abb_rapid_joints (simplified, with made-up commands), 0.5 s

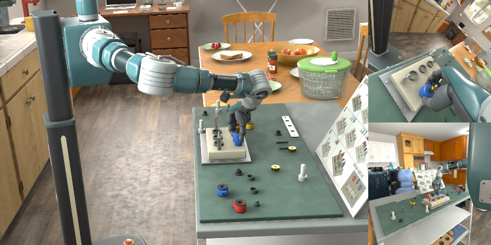R joints 81 79 -94 85 127 -77 -95, 435 -385 891, 0 0 -100, -3 100 0, 28, tips 15 25 124, 24 67 125, 6 68 125, -10 43 56, -22 42 51. Torso joints 679. Base. Camera -216 -1800 1548, 29 88 -36, 94 -33 -5
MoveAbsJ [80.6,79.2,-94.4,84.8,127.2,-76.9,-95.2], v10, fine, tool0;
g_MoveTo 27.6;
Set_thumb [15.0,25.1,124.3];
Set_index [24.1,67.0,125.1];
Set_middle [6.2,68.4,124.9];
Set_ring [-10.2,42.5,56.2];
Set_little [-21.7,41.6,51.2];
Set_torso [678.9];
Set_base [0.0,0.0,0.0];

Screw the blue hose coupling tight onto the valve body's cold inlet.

MoveAbsJ [76.7,94.0,-92.5,106.6,107.5,-42.5,-35.6], v200, fine, tool0;
g_MoveTo 12.7;
Set_thumb [17.9,47.2,118.1];
Set_index [22.4,56.8,122.2];
Set_middle [5.9,59.2,121.6];
Set_ring [-10.4,42.8,56.1];
Set_little [-21.0,40.8,51.9];
Set_torso [672.9];
